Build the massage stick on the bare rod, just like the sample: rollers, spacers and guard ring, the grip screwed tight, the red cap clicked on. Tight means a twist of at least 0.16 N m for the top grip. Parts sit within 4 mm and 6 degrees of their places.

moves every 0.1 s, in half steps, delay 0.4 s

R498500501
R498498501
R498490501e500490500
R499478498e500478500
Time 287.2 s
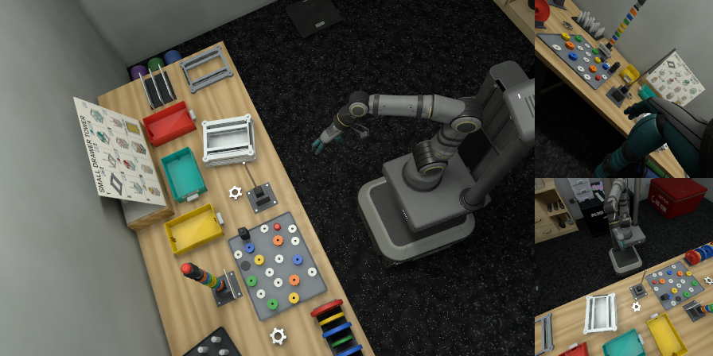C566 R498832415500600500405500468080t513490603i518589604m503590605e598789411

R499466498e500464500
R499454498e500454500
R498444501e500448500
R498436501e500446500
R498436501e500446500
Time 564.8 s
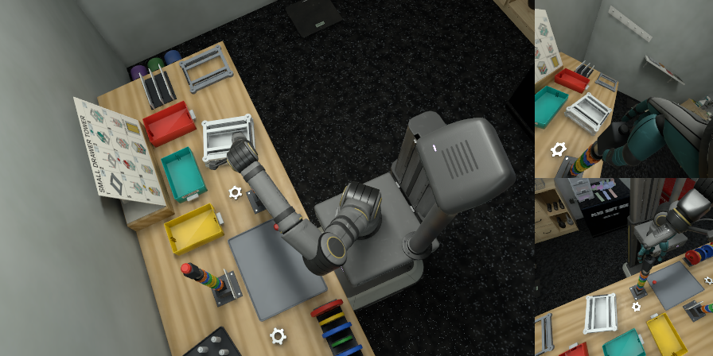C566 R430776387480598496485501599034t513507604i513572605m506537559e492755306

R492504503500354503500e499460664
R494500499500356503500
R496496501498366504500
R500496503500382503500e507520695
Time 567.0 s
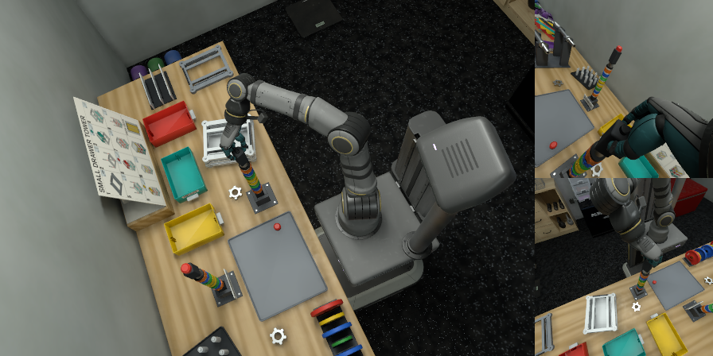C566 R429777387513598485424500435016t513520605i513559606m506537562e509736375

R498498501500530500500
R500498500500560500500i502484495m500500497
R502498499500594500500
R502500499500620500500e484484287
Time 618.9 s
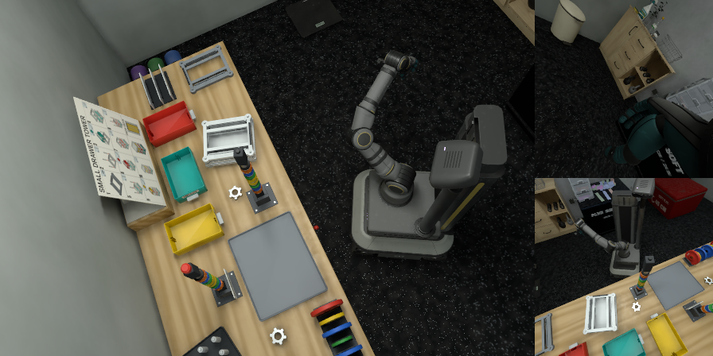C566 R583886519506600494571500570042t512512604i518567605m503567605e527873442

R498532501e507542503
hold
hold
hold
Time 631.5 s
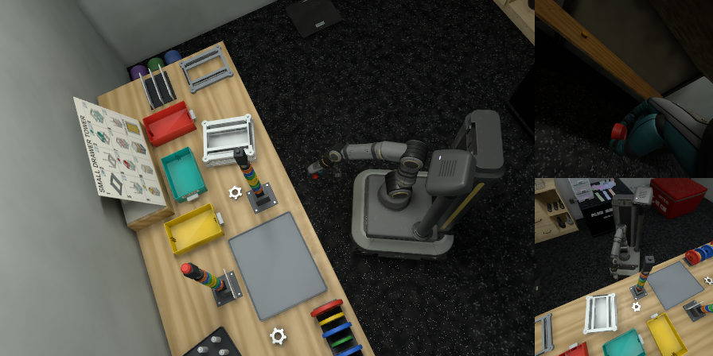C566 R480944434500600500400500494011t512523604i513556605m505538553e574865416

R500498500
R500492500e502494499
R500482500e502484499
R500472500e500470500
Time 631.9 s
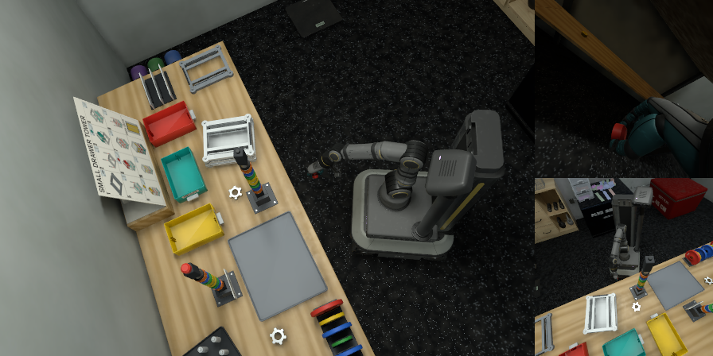C566 R480944434500600500400500494011t512523604i514556605m505538553e573865416

R500460500e500460500
R498450501e502452499
R498442501e504450499
R498438501e504450499
R500442500t502509498e504450499
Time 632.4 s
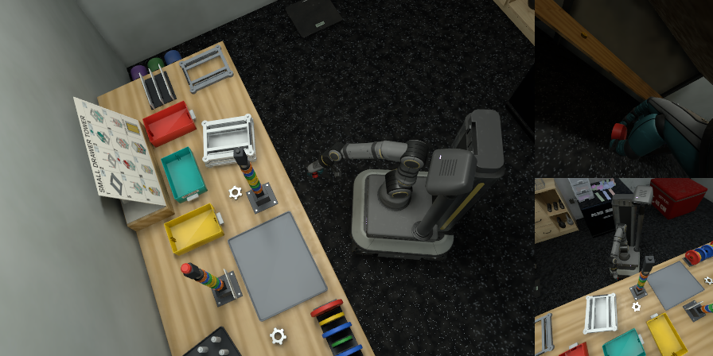C566 R480942434500600500400500494011t512523604i514556605m505538553e574863416

R500446500e503450500
R500448500e502450499
R500450500e500450500
R498450501e500448500
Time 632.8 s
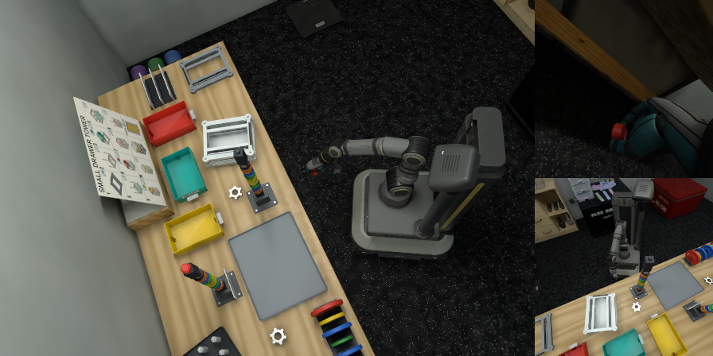C566 R480934434500600500400500494011t512523604i514556605m505538553e574855416

R498450501e500448500
R498452501e500448500
R500448500e502448499
R500448500e500448500
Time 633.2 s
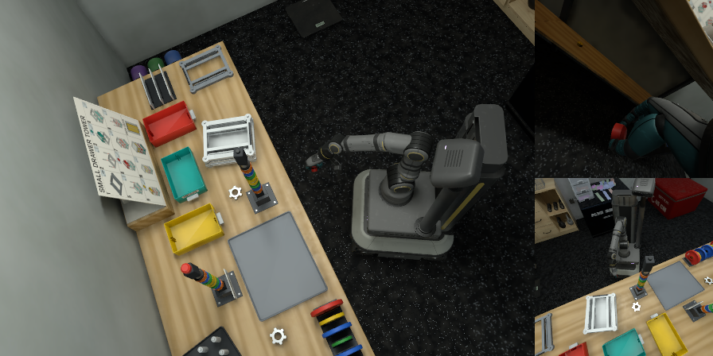C566 R480923434500600500400500494011t513523604i514556605m505538553e574846416

R500448500e500448500
R498448501e500448500
R498448501e500448500
R498450501e500448500
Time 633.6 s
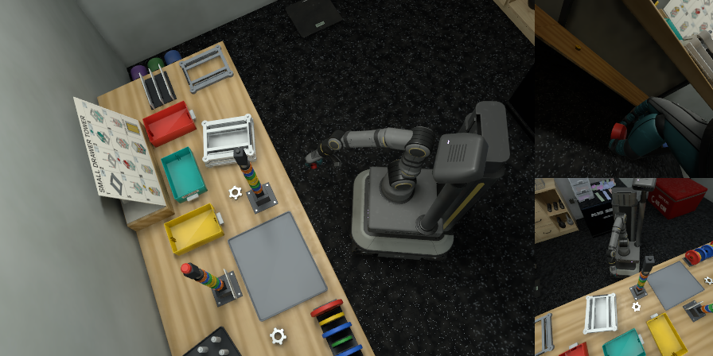C566 R480915434500600500400500494011t513523604i514556605m505538553e574838416

R501448502e502448499
R500450500e500448500
R500448500e502448499
R498448501e500448500
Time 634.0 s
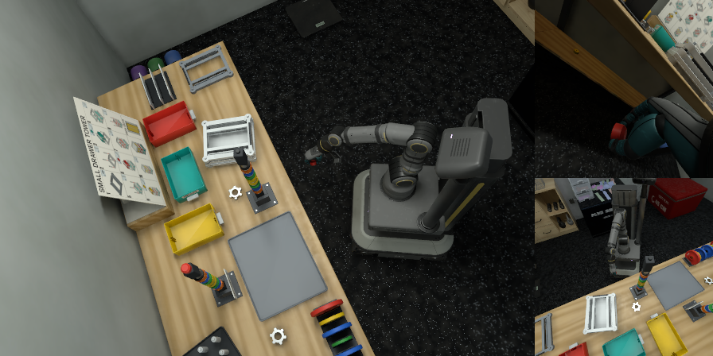C566 R480907434500600500400500494011t513523604i514556605m505538553e574829416

R498448501e500448500
R498450501e500448500
R500450500e500448500
R500448500e503448500
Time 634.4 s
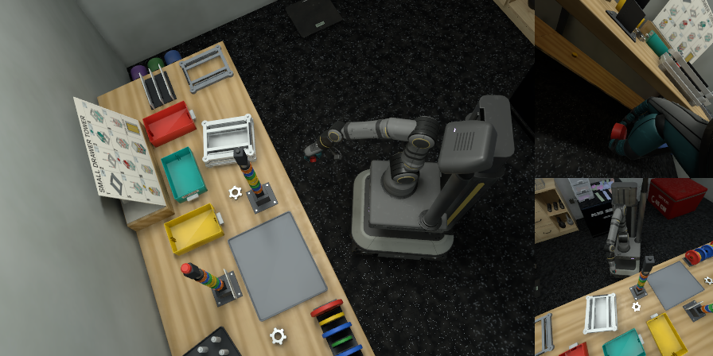C566 R480897434500600500400500494011t513523604i514556605m505538553e574820416

R500448500e503448500
R498448501e500448500
R498452501e500448500
R498458501e496448501
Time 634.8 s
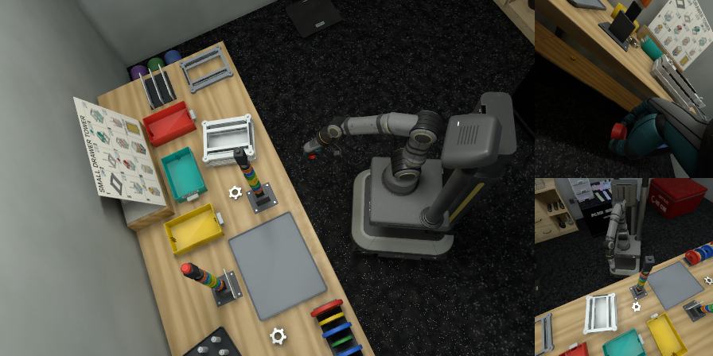C566 R480889434500600500400500494011t513523604i514556605m505538553e574811416

R500466500e496454501
R500476500t502510498e497466500
hold
hold
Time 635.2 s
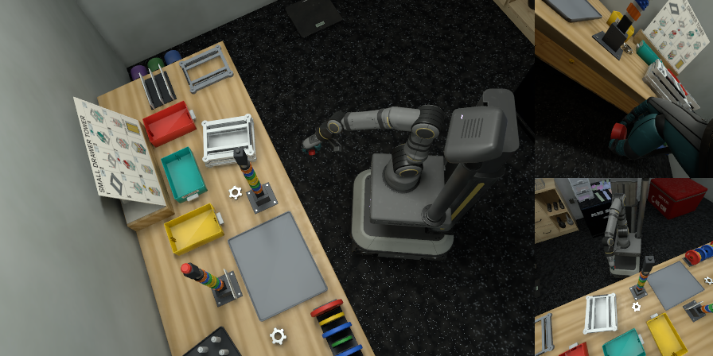C566 R480880434500600500400500494011t513523604i514556605m505538553e574803416

hold
hold
R498496501
R498490501e500492500
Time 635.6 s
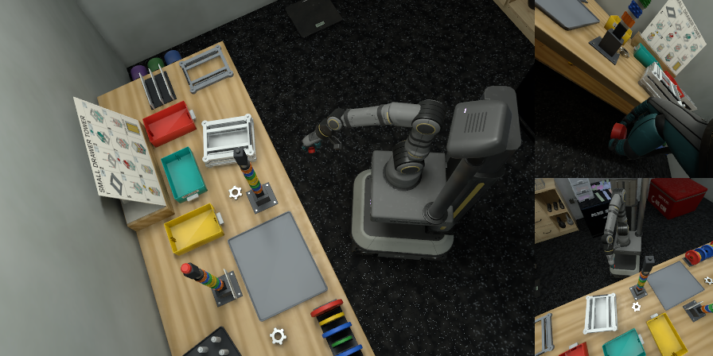C566 R480875434500600500400500494011t513523604i514556605m505538553e574796416

R498480501e500480500
R498470501e500468500
R498460501e500458500
R500450500e503452500
R500440500e504448499
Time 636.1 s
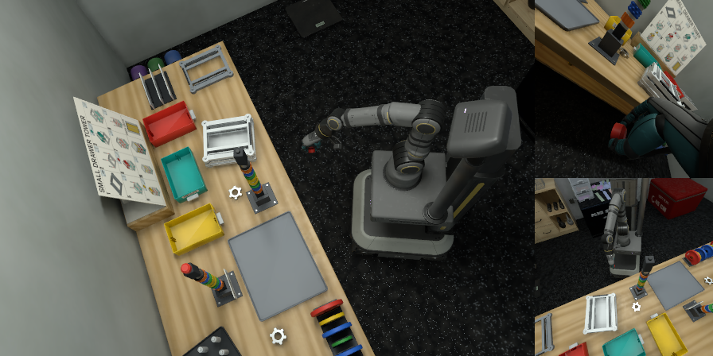C566 R480875434500600500400500494011t514523604i514556605m505538553e574796416

R500434500e506448498
R498438501e504448499
R500444503e503448500
R500446503e500448500
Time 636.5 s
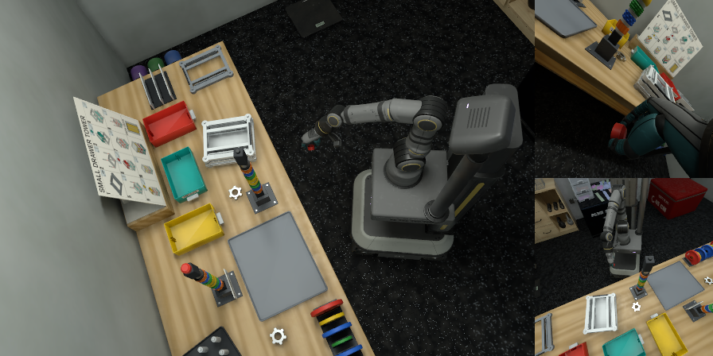C566 R480870434500600500400500494011t514523604i514556605m505538553e574790416

R498450501e500448500
R500448500e502448499
R498450501e500448500
R498450501e500448500
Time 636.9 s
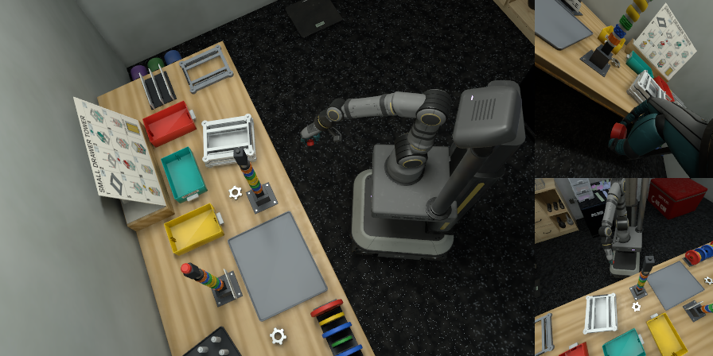C566 R480858434500600500400500494011t514523604i514556605m505538553e574781416

R498448501e500448500
R500448500e502448499
R500448500e502448499
R498450501e500448500
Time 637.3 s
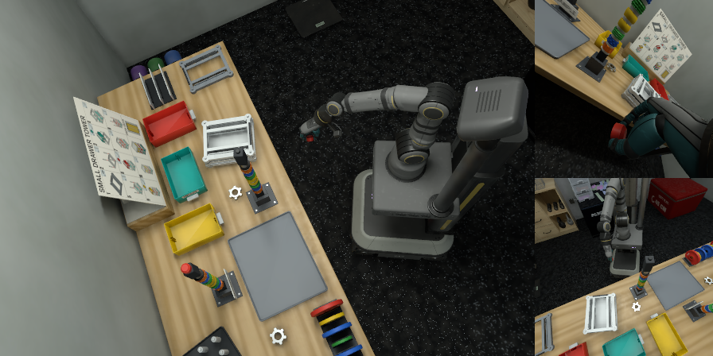C566 R480850434500600500400500494011t514523604i514556605m505538553e574772416

R498448501e500448500
R498448501e500448500
R500446500e502448499
R498450501e500448500
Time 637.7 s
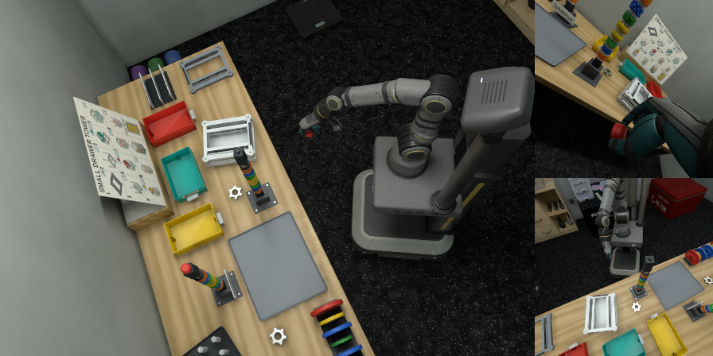C566 R480841434500600500400500494011t514523604i514556605m505538553e574764416

R498448501e500448500
R498450501e500448500
R498448501e500448500
R500448500e502448499
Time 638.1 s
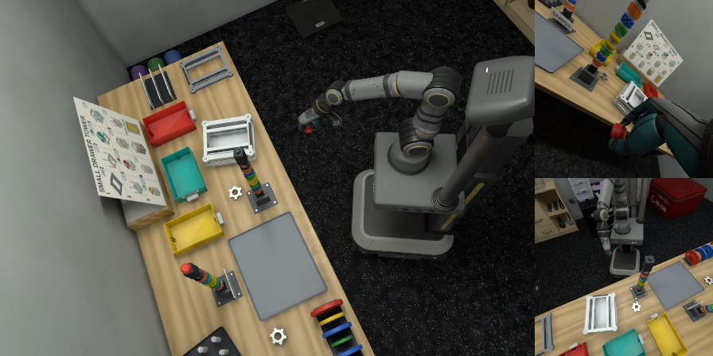C566 R480832434500600500400500494011t514523604i514556605m505538553e574755416

R498448501e502448499
R498450501e500448500
R498448501e501448502
R498448501e501448502
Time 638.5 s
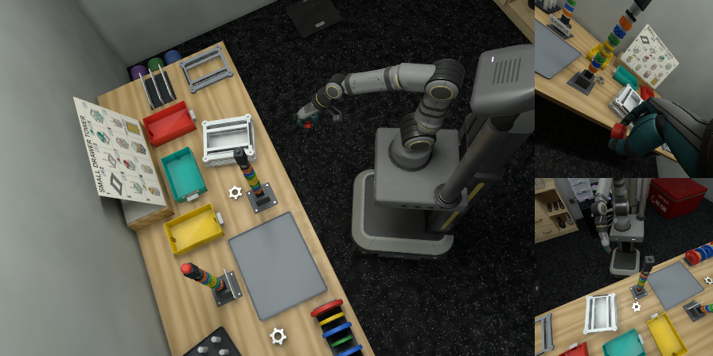C566 R480823434500600500400500494011t514523604i514556605m505538553e574746416

R501452502e500448500
R500460500e496448501
R498470501e496458501
R498482501e496474501
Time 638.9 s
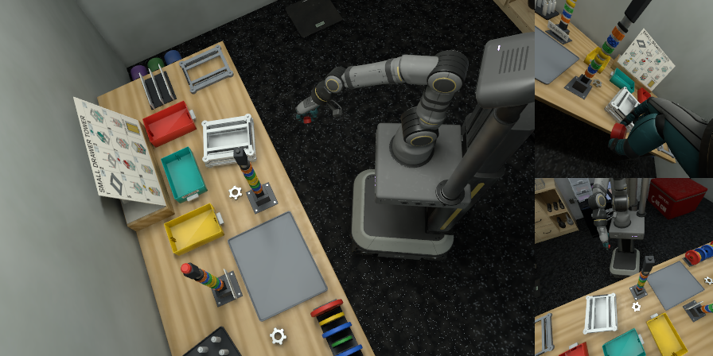C566 R480815434500600500400500494011t514523604i514556605m505538553e574737416

hold
hold
hold
R486490498501498502500
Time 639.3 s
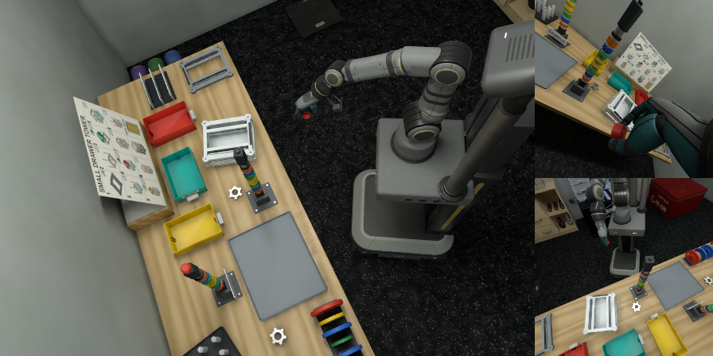C566 R480808434500600500400500494011t514523604i514556605m505538553e574729416

R474478494503494500500
R452464487506488501500
R434450482508484501500
R417434475514482502500
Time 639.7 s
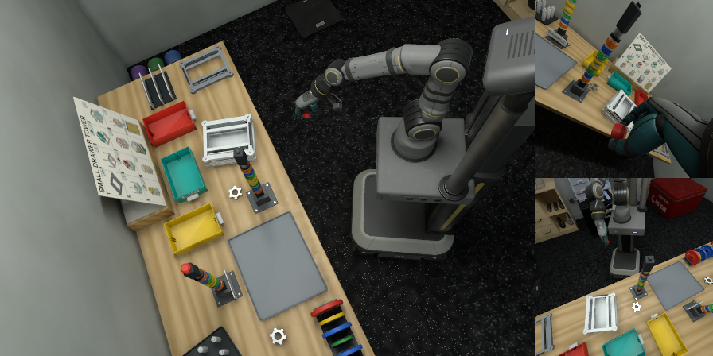C566 R480806434500600500400500494011t514523604i514556605m505538553e574727416

R409424468517482503500
R407414460521482505500
R411410452526484506500
R420406444533488509500
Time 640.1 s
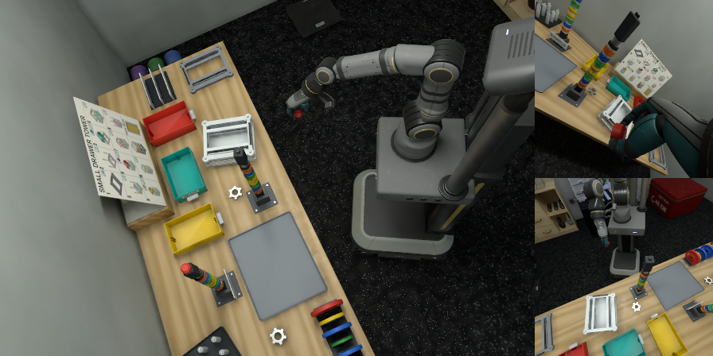C566 R472800432500600504401500487011t514523604i514556605m505538553e569727416

R430404434537492511500
R441402426544496514500
R453402418547498516500
R463410411553502517500t500510497
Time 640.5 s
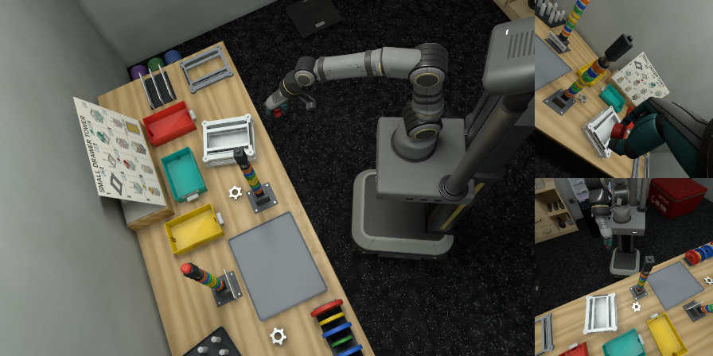C566 R456786426497599517403501477011t514523604i514556605m505538553e560728414

R470422408552504515500
R471442413546504514500
R468464422538502513500
R458492429527502508500
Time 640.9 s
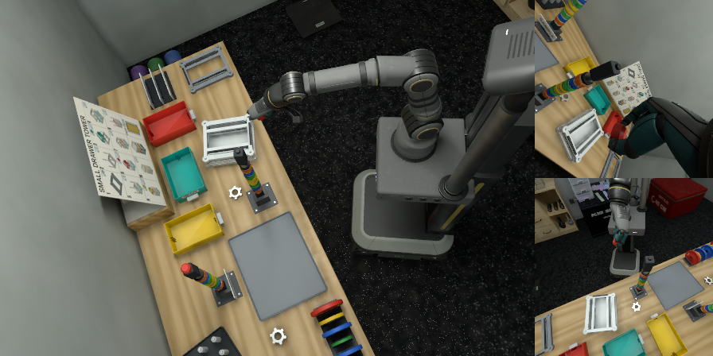C566 R446769414490591541403501475011t514523604i514556605m505538553e554728411

R450512435519502506500
R447528444
R450534457
R463530472
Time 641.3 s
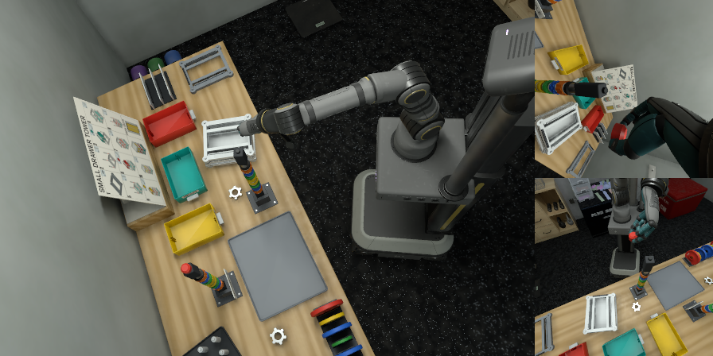C566 R441760400485576563403500477011t513523604i514556605m505538553e547731405

R474522484
hold
R494506499
hold
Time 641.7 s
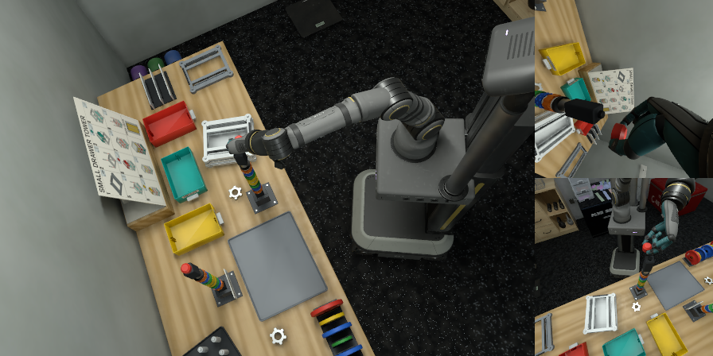C566 R432764391484572568403500478011t513523604i514556605m505538553e537737398

hold
hold
hold
hold
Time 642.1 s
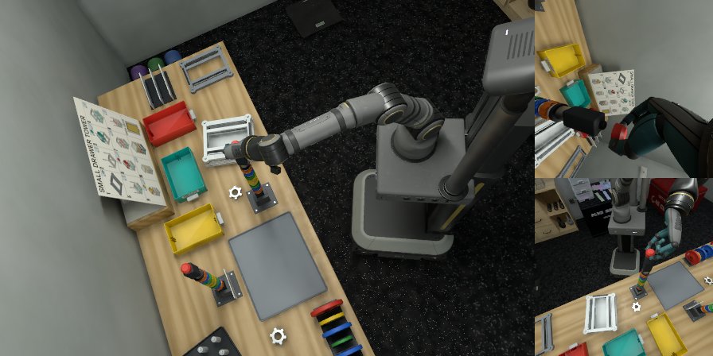C566 R430766389484572568403500478011t513523604i514556605m505538553e534739396

R501498504
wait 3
R500502500501500502500
R499508496501500504500
R501512494
R501514494
R500512497501500502500
R500510500
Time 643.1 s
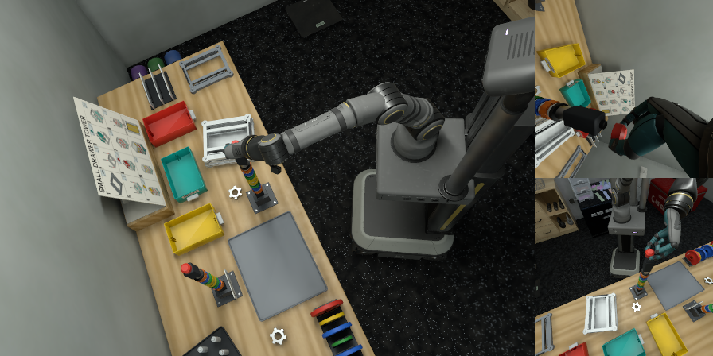C566 R430766389484572568403499477011t513523604i514556605m505538553e534739397

hold
hold
hold
hold
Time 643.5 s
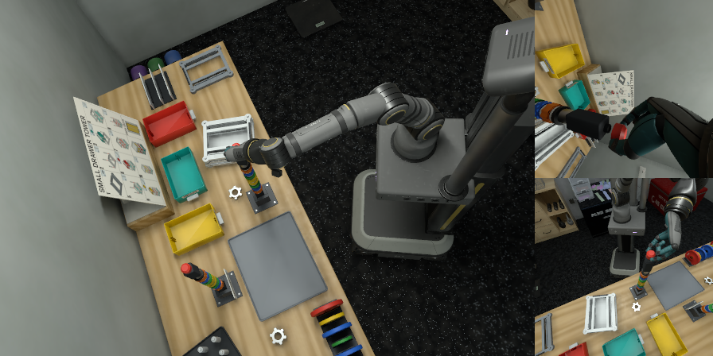C566 R430768388483571568403498477011t513523604i514556605m505538553e534739396

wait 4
R500500500
R499502498
R499504498
R500506500
R500506503
R500508503
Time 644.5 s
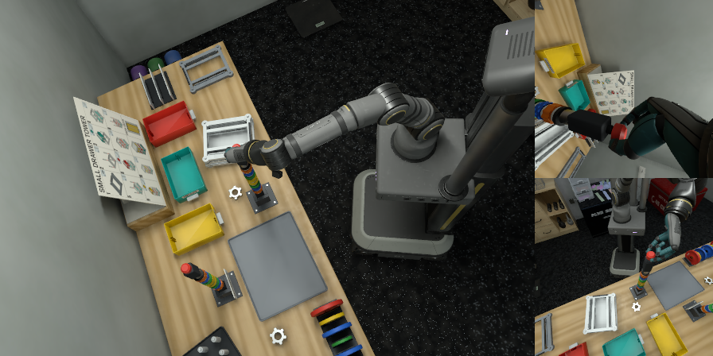C566 R430769388482571568403498477011t513523604i514556605m505538553e535739396

R500508503
R500508503
R501506502
R501506502
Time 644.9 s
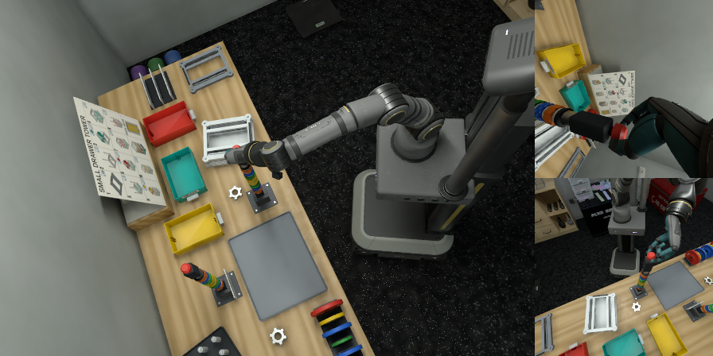C566 R430770387482571568403498477011t513523604i514556605m505538553e534739396

hold
hold
Rt502509498
Rt502507499i500492498
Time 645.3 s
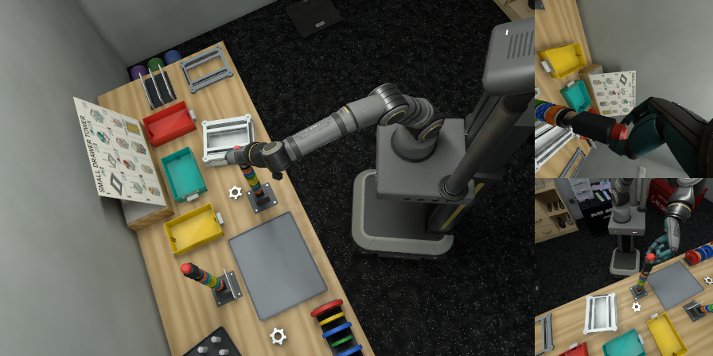C566 R430772387482571568403498477011t513523604i514556605m505538553e534739396

Rt502504499i500495499
Rt501506499i500494499m500500501
Rt501503499i501497499
Rt500501500i501500500m500500499
Rt500499500i500501500m500500499
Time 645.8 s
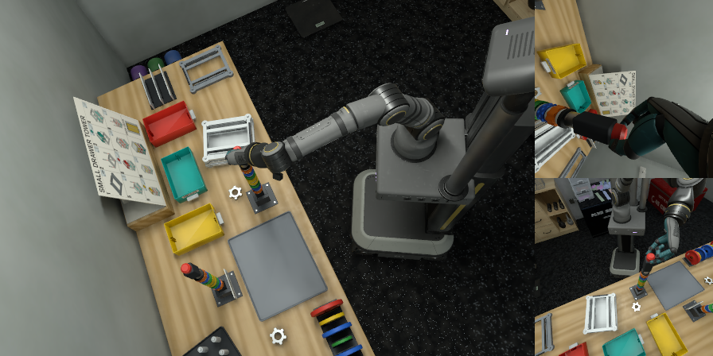C566 R430772387482571568403497477011t513523604i513556605m505538553e535739396

Rt500498500i500501500
Rt500498500i500502500
Rt500497500i500503500
Rt500492500i500508500m500499504
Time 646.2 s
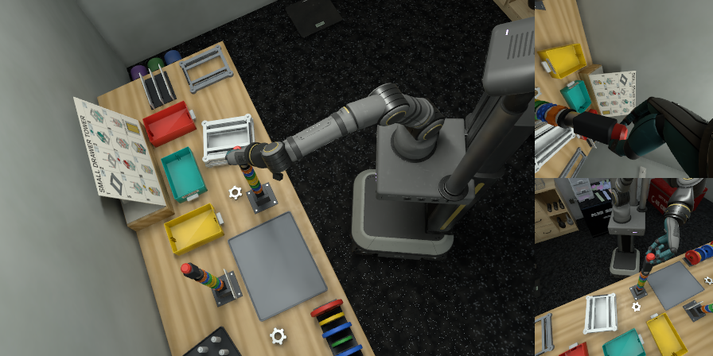C566 R430772387482571568403498477012t513523604i513557605m505538553e535739396

Rt500492500m500498506
Rm500499507
Rm500500505
Rm500501504
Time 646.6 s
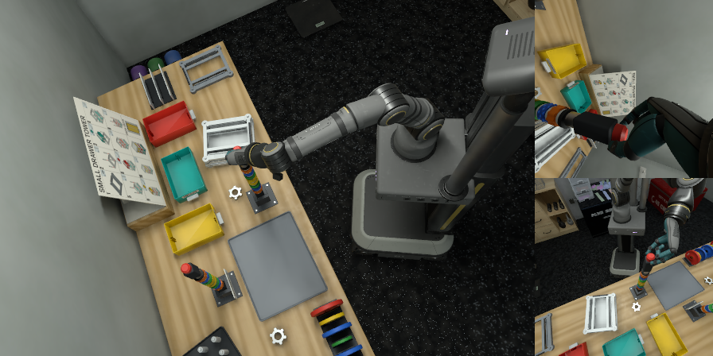C566 R430772387482571568403498477015t513521604i513559605m505538552e535739396

hold
R500494503499500498500m500500502
R500486503496500498500
R498478504487500495500
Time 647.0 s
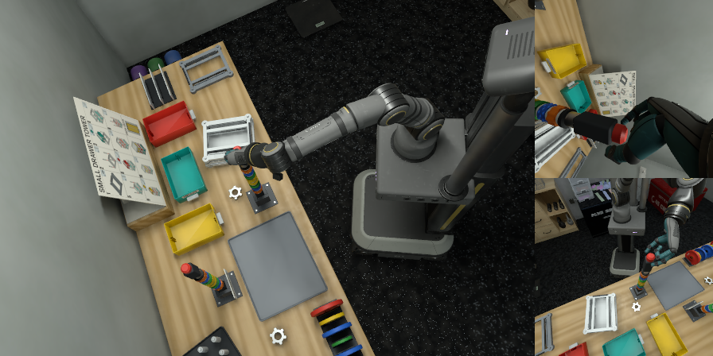C566 R430772387482571568403498477026t512513604i513566605m505536559e535739396

R498476504477500492500
R497478507465500488500
R496480508455498485500
R497482509447500483500
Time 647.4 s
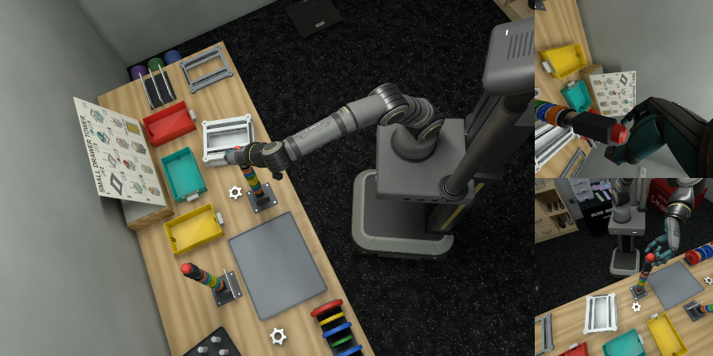C566 R430772387483571568403498477026t512512604i513566605m505536562e534739396

R498484511441500485500
R497484509438500485500
R498484511438500485500
R495486511438500485500
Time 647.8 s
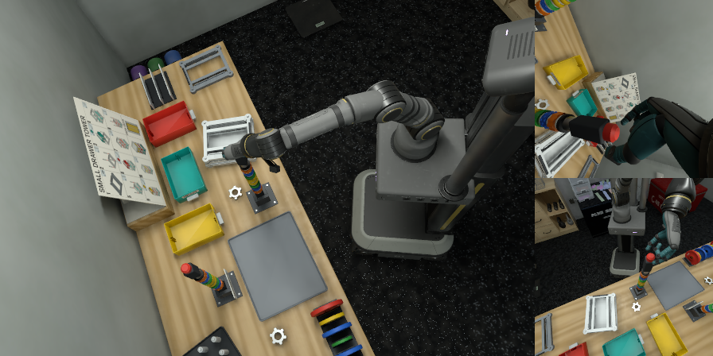C566 R430768387487583554403500477026t512512604i513566605m505536562e533739399

R495488511441500485500
R497490509448500488500
R499492508454500490500
R500494507465500492500
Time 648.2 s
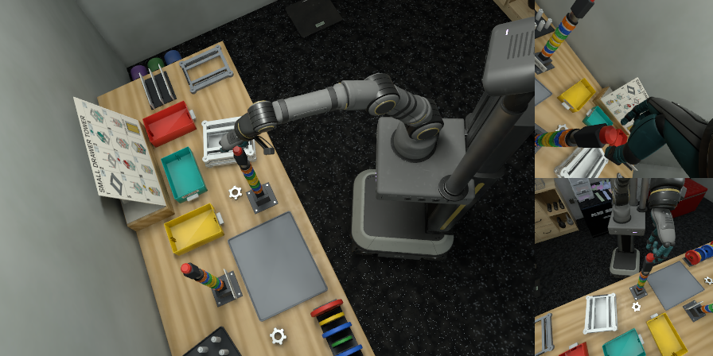C566 R429766388495597523403501477026t512512604i513566605m505536562e530740405

R499496506477500494500
R500498503485500496500
hold
hold
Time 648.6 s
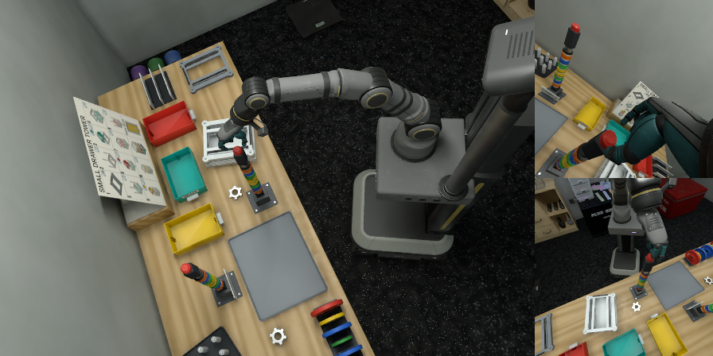C566 R429765388502600491403500477026t512512604i513566605m505536562e527741411

hold
hold
Rt500497501i500504501m500500504
Rt500491501i501511501m499502517
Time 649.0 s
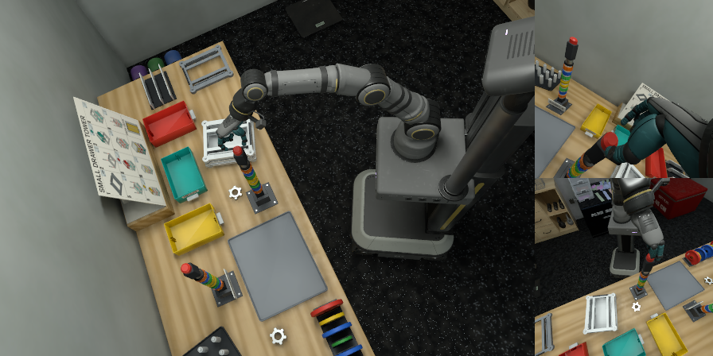C566 R429764388505598480403500477026t512512604i513566605m505536562e526742414

Rt500483500i503516500m498519535
Rt500481498i505516498m498547537
Ri503512498m499545524
Ri502507498m500531508
Rm500516500
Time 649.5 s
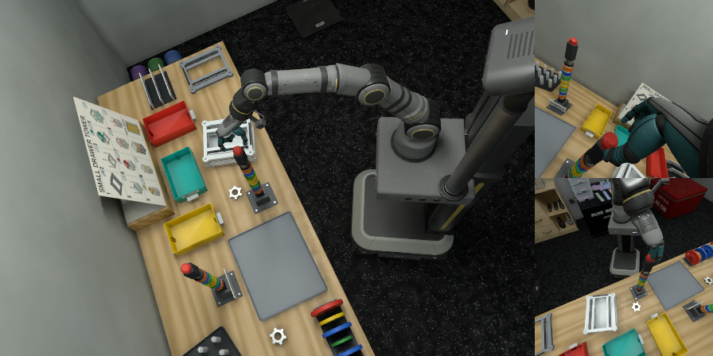C566 R429764388505598480403500477032t512509605i513571606m505536568e526742414

hold
hold
R500508503t500509501i500496500m500494499
R500518503t500515501i500491500m500488500
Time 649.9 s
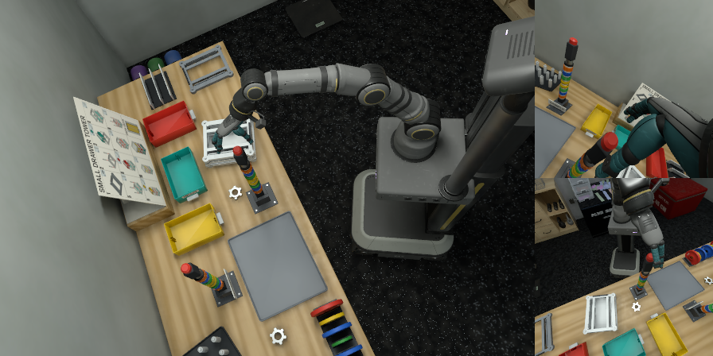C566 R429764388505598480403500477080t512491603i517588604m503583606e526742414

R501528502t500515501i500491500m500488500
R500532500t500512500m500488500
R500528500t500506500i501493499m500488500
R500520500t500506500i500491499m500495500
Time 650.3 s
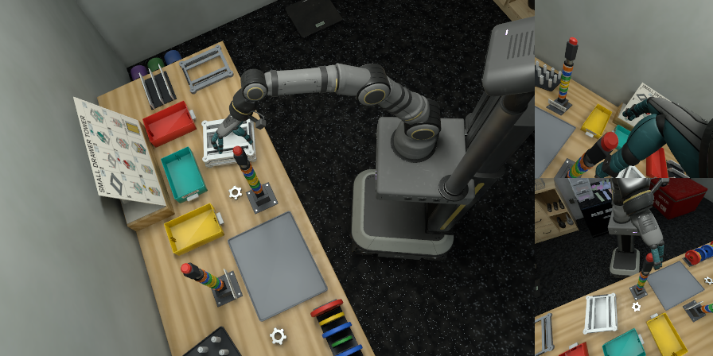C566 R429764388505598480403500477080t512492604i517584606m503587605e526742414

Ri500497500m500495500
Rt501500500i500499500m500499500
Rt501505500i500498500m500497500
Rt500501500i500498500m500499500
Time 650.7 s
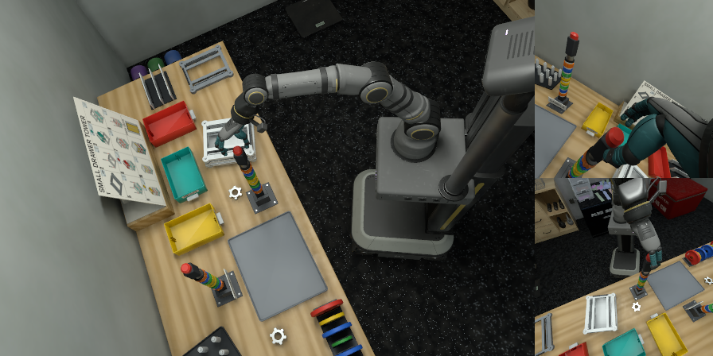C566 R429770388505598480403500477050t512508604i518572606m503570605e528741414

Rt500504500i500497500m500498500
Rt500499500i500499500m500499500
Rt500499500m501500500
Rm500501500
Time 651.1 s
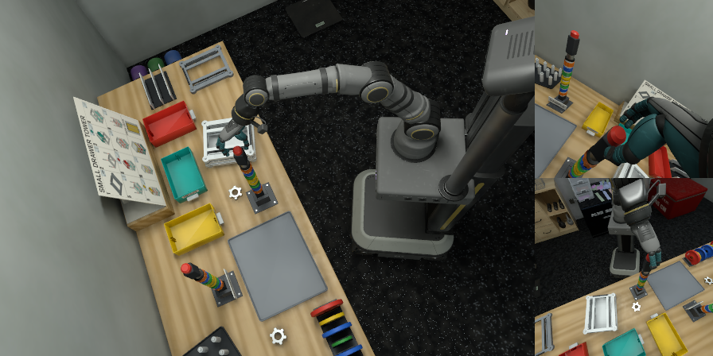C566 R429771388505598480403500477043t513512605i518568605m503567605e528740414

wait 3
Rt500505500i500495500m500495500
R501498502t500511500i500489500m500489500
Rt500512500i500488500m500488500
Rt500501500i500498500m500499500
Rt500507498i500495499m500498499
Rt501514496i500491497m500497498
Rt502520494i500487496m500493498
